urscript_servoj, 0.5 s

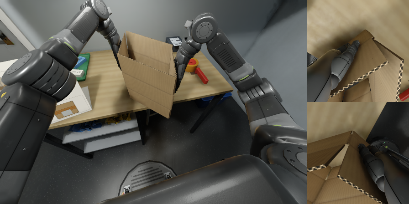R joints 61 46 -36 112 89 -102 160, 450 -154 207, 21 85 -48, -13 -46 -88, 29, tips 53 104 75, 24 142 98, 2 153 103, -19 144 98, -40 123 85. L joints 94 -7 -70 22 97 -92 105, 606 -84 207, -23 -86 -46, -12 -45 89, 31, tips 58 -102 75, 27 -143 98, 5 -153 103, -17 -144 99, -39 -121 86. Torso joints 280. Base. Head -16 52. Camera 90 -23 540, 55 -17 -81, -27 -96 1
servoj([1.0623, 0.8048, -0.6299, 1.9477, 1.5491, -1.7786, 2.7912]) # right
rq_move(179) # right
set_thumb([0.053, 0.104, 0.075]) # right
set_index([0.024, 0.142, 0.098]) # right
set_middle([0.002, 0.153, 0.103]) # right
set_ring([-0.019, 0.144, 0.098]) # right
set_little([-0.040, 0.123, 0.085]) # right
servoj([1.6434, -0.1215, -1.2171, 0.3841, 1.6856, -1.6091, 1.8323]) # left
rq_move(173) # left
set_thumb([0.058, -0.102, 0.075]) # left
set_index([0.027, -0.143, 0.098]) # left
set_middle([0.005, -0.153, 0.103]) # left
set_ring([-0.017, -0.144, 0.099]) # left
set_little([-0.039, -0.121, 0.086]) # left
set_torso([0.280])
set_base([0.000, 0.000, 0.0000])
set_head([-0.2756, 0.9017])

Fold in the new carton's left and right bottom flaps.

servoj([1.1023, 0.7692, -0.6405, 1.7687, 1.5251, -1.7729, 2.6360]) # right
rq_move(192) # right
set_thumb([0.055, 0.104, 0.074]) # right
set_index([0.029, 0.136, 0.104]) # right
set_middle([0.006, 0.150, 0.106]) # right
set_ring([-0.018, 0.145, 0.097]) # right
set_little([-0.040, 0.123, 0.084]) # right
servoj([1.6484, -0.0641, -1.3249, 0.4733, 1.8158, -1.5765, 1.8648]) # left
rq_move(178) # left
set_thumb([0.056, -0.102, 0.077]) # left
set_index([0.027, -0.141, 0.099]) # left
set_middle([0.004, -0.155, 0.100]) # left
set_ring([-0.018, -0.142, 0.100]) # left
set_little([-0.040, -0.122, 0.086]) # left
set_base([0.000, 0.000, -0.0005])
